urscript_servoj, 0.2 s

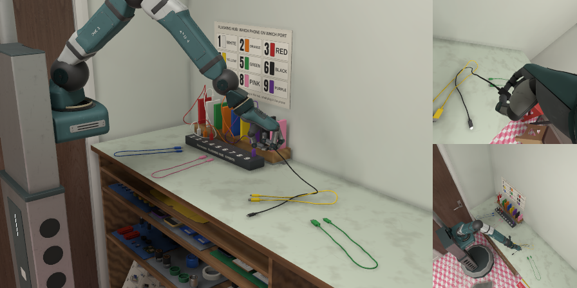R joints 52 38 103 2 7, 450 -470 212, 7 3 -100, 54 -84 1, 5, tips 17 33 106, 18 60 108, 7 45 63. Torso joints 741. Base. Camera -550 -1573 732, 56 76 -32, 80 -60 -1
servoj([0.9090, 0.6659, 1.7903, 0.0271, 0.1187])
rq_move(242)
set_thumb([0.017, 0.033, 0.106])
set_index([0.018, 0.060, 0.108])
set_middle([0.007, 0.045, 0.063])
set_torso([0.741])
set_base([0.000, 0.000, 0.0000])

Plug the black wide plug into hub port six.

servoj([0.8953, 0.5709, 1.7758, 0.1319, 0.0916])
rq_move(255)
set_thumb([0.018, 0.037, 0.104])
set_index([0.019, 0.055, 0.105])
set_middle([0.007, 0.045, 0.064])
set_base([0.000, 0.000, -0.0001])
